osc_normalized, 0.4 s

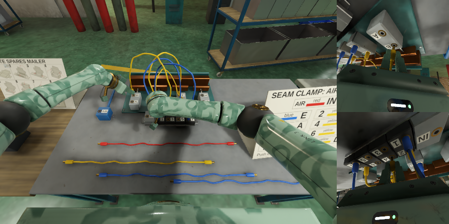R 530 3 77, 56 -15 -82, 27 96 1, 14. L 647 203 94, 42 -41 -81, 70 71 0, 14. Base. Head 0 52. Camera 123 0 573, 62 0 -78, 0 -100 0

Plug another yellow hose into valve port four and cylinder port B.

[-0.005, 0.002, -0.064, 0.000, 0.000, 0.000, 1.00, -0.002, 0.000, -0.062, 0.000, 0.000, 0.000, 1.00, 0.000, 0.000, 0.000, 0.000, 0.000]
